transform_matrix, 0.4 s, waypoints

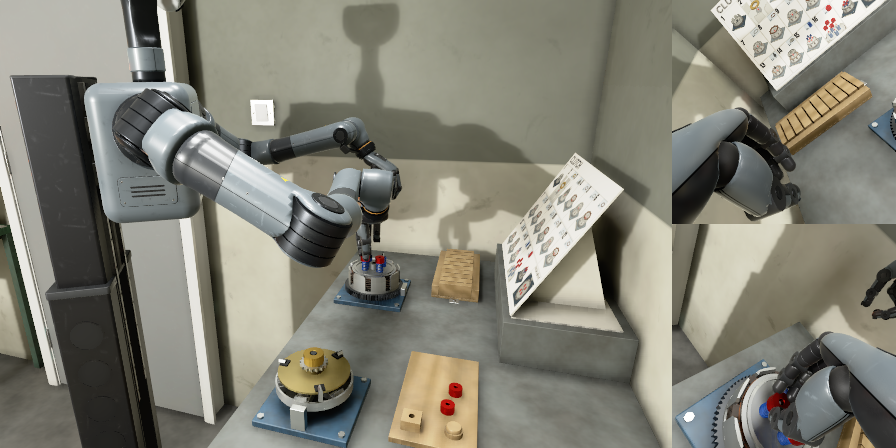R 500 38 120, 0 -1 -100, 19 98 -1, 13, tips 16 34 123, 25 64 125, 6 63 124, -13 40 64. L 625 253 205, 0 1 -100, -86 51 0, 13, tips 17 -32 124, 25 -62 124, 6 -61 124, -13 -40 66. Base. Camera 194 -963 524, 22 93 -30, 97 -23 -1
right matrix: -0.981 0.194 -0.002 0.500 0.194 0.981 -0.009 0.038 0.000 -0.009 -1.000 0.120; gripper: 0.013; thumb: 0.016 0.034 0.123; index: 0.025 0.064 0.125; middle: 0.006 0.063 0.124; ring: -0.013 0.040 0.064
left matrix: -0.510 -0.860 0.001 0.625 -0.860 0.510 0.010 0.253 -0.009 0.004 -1.000 0.205; gripper: 0.013; thumb: 0.017 -0.032 0.124; index: 0.025 -0.062 0.124; middle: 0.006 -0.061 0.124; ring: -0.013 -0.040 0.066
base: 0.000 0.000 0.000

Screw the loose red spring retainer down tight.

right matrix: -0.443 0.896 -0.003 0.500 0.896 0.443 0.001 0.041 0.002 -0.002 -1.000 0.120; gripper: 0.000; thumb: 0.018 0.046 0.119; index: 0.024 0.055 0.123; middle: 0.006 0.055 0.121; ring: -0.013 0.040 0.059
left matrix: -0.509 -0.861 0.001 0.625 -0.861 0.509 0.009 0.255 -0.008 0.004 -1.000 0.204; gripper: 0.014
